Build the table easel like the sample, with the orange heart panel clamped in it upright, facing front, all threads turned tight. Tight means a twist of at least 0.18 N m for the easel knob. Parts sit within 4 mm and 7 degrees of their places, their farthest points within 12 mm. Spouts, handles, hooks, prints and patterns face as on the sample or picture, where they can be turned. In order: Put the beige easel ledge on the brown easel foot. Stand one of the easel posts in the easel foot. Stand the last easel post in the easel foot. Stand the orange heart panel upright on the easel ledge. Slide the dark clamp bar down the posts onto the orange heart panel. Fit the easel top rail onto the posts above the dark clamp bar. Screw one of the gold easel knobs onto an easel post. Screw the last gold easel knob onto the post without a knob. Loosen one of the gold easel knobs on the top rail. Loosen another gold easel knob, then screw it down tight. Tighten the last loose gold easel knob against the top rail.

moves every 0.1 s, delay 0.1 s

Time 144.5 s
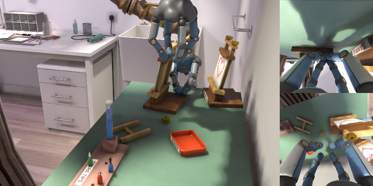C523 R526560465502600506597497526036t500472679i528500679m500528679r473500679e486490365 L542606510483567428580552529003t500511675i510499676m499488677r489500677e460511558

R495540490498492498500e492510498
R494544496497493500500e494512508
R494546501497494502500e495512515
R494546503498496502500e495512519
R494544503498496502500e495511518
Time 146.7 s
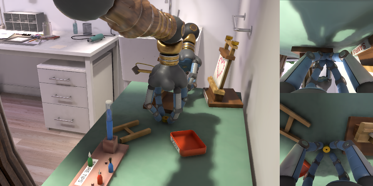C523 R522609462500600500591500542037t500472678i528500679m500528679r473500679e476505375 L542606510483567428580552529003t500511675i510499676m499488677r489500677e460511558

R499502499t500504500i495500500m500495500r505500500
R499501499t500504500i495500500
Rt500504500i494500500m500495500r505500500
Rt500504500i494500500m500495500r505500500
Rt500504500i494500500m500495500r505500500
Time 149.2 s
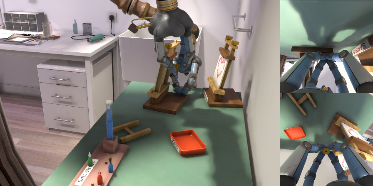C523 R530562469522597514560476576021t500479678i520500679m500520678r479499679e488484359 L542606510483567428580552529003t500511675i510499676m499488677r489500677e461511558

R505470515499485498500e515476510
R506473517498485499500e515477515
R505478520497486501500e515479521
R504481521497486503500t500507496i488500494m499490495r513500493e514480526
R503485523496485505500
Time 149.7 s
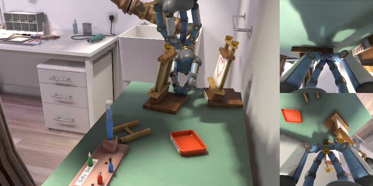C523 R533549478520597516538477590021t500479678i520500679m500520678r479499679e495474365 L542606510483567428580552529003t500511675i510499676m499488677r489500677e461511558

R503488525496485507500
R503491527496486508500
R503492528497485509500
R502493528497485509500
R503494527497486509500
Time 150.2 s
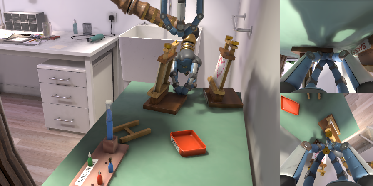C523 R534543492502599512513488598021t500479678i520500679m500520678r480499679e500466385 L542606510483567428580552529003t500511675i510499676m499488677r489500677e461511558

R503495526498486508500
R501498524499487507500e496492547
R498507517500491505500e495497536
R497516509501496503500e495504524
R497517502
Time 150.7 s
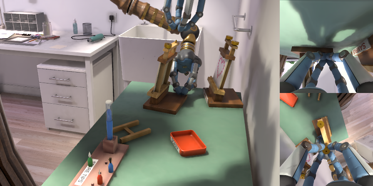C523 R535544506484598506490492599021t500479678i520500679m500520678r480499679e498462410 L542606510483567428580552529003t500511675i510499676m499488677r489500677e460511558

R497512500501496499500
R497506499503480498500
R498501499506463497500
R499499499508456496500e501498506
R499499499508454496500
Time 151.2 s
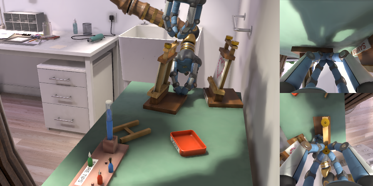C523 R534549507483598506460487591021t500479678i520500679m500520678r480499679e497464411 L542606510483567428580552529003t500511675i510499676m499488677r489500677e460511558

R499499499508454497500m500490495
R498499499508454497500e500498506
R498499499508454496500
R499498498508454496500
R499499498507454497500e499497506
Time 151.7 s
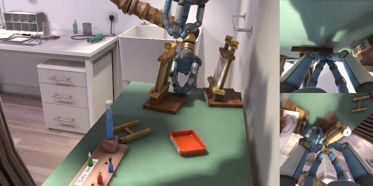C523 R534549507484598507403483516021t500479678i520500679m500520678r480499679e497463410 L542606510483567428580552529003t500511675i510499676m499488677r489500677e460511558

R499499499507454497500
R499498499508454497500
R498499499508454497500e500498504
R499499499506463497500
R499498499503482498500
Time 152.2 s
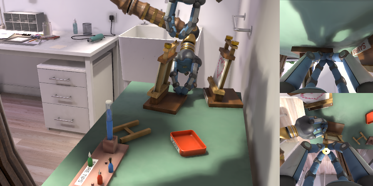C523 R534549507483598506425491434021t500479678i520500679m500520678r480499679e498462411 L542606510483567428580552529003t500511675i510499676m499488677r489500677e460511558

hold
R499499498501500500500
hold
R498499499500500500500
R498500499
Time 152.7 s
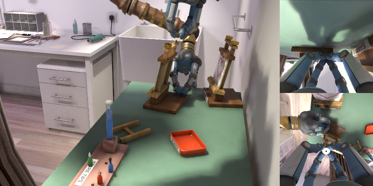C523 R534549507484598507432494427021t500479678i520500679m500520678r480499679e498462410 L542606510483567428580552529003t500511675i510499676m499488677r489500677e460511558

R498501499
R498503498500500499500
R498505498
R498506499
R497505499
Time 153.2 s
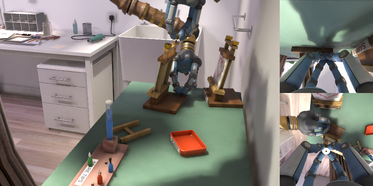C523 R534551507485599506432494427021t500479678i520500679m500520678r480499679e498463410 L542606510483567428580552529003t500511675i510499676m499488677r489500677e460511558

R497504499
R498503499
hold
R499500499
hold
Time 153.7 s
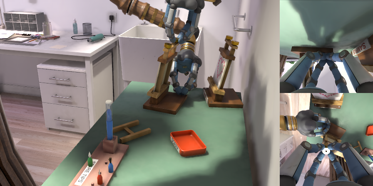C523 R533553507484599506432494427021t500479678i520500679m500520678r480499679e497464411 L542606510483567428580552529003t500511675i510499676m499488677r489500677e460511558

hold
R498499499499507500500
R498499499498515501500
R499499499496528502500e498500504
R499499499494540503500
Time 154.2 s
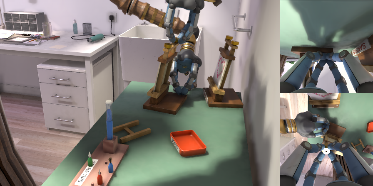C523 R533553507484599507421491440021t500479678i520499679m501520678r480500679e497464411 L542606510483567428580552529003t500511675i510499676m499488677r489500677e460511558

R499499499493544503500e498501505
R498499499493545503500
R499499499493545503500e498501503
R499499499493545503500
R499499499493546503500e499501506
